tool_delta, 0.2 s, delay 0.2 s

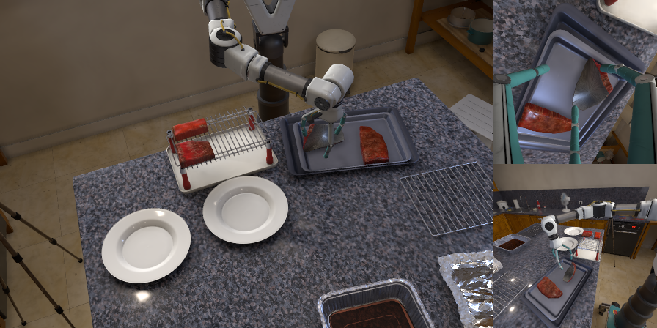R 172 1175 1194, -8 98 18, -7 -18 98, 110, tips 0 -61 199, 53 30 200, -53 31 199. Base. Camera 1258, -5 73 68, 100 7 0

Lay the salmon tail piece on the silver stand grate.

R505536471532492492501t500500500i500500500m500500500 B500500500
